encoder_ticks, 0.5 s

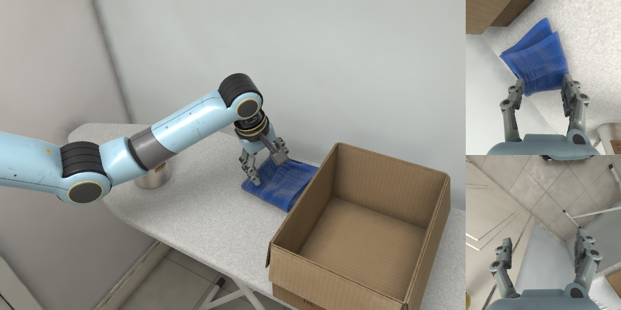R joints 30 0 86 0 -115 0, 516 -241 925, 0 0 -100, 0 100 0, 104. L joints 42 12 67 3 -94 97, 633 378 955, 25 14 -96, -94 -21 -28, 69. Torso joints 530. Camera 463 -265 1568, 11 75 -65, 97 -21 -9
2386,2048,3030,2047,736,2048,104,2526,2186,2814,2079,982,3155,69,530

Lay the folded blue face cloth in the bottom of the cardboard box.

2386,2048,3030,2048,737,2048,104,2508,2144,2840,2008,980,3407,69,530
